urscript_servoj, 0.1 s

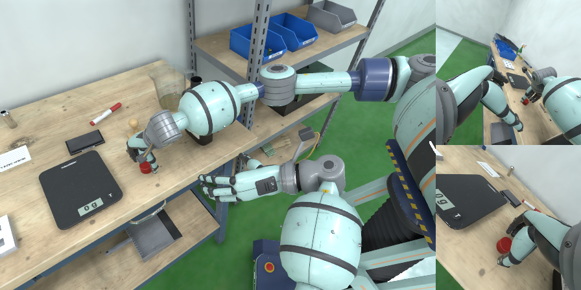R joints 81 5 -82 48 43 -79 76, 748 -80 33, -1 -1 -100, 87 -50 0, 59, tips 15 8 125, 21 82 125, 4 83 125, -12 84 122. L joints 69 29 -78 136 8 -103 152, 510 14 173, 62 -62 -48, -70 -71 0, 96, tips 15 10 124, 21 -103 125, 4 -104 125, -12 -105 122. Torso joints 407. Camera 492 380 642, 6 -68 -73, -99 -12 3
servoj([1.4172, 0.0919, -1.4391, 0.8397, 0.7449, -1.3701, 1.3283]) # right
rq_move(98) # right
set_thumb([0.015, 0.008, 0.125]) # right
set_index([0.021, 0.082, 0.125]) # right
set_middle([0.004, 0.083, 0.125]) # right
set_ring([-0.012, 0.084, 0.122]) # right
servoj([1.2012, 0.5116, -1.3601, 2.3727, 0.1352, -1.8054, 2.6506]) # left
rq_move(0) # left
set_thumb([0.015, 0.010, 0.124]) # left
set_index([0.021, -0.103, 0.125]) # left
set_middle([0.004, -0.104, 0.125]) # left
set_ring([-0.012, -0.105, 0.122]) # left
set_torso([0.407])

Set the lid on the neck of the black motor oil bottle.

servoj([1.3983, 0.0864, -1.4421, 0.8251, 0.7318, -1.3505, 1.3333]) # right
rq_move(146) # right
set_thumb([0.015, 0.018, 0.125]) # right
set_index([0.021, 0.071, 0.125]) # right
set_middle([0.004, 0.072, 0.125]) # right
set_ring([-0.012, 0.073, 0.122]) # right
set_thumb([0.015, 0.010, 0.125]) # left
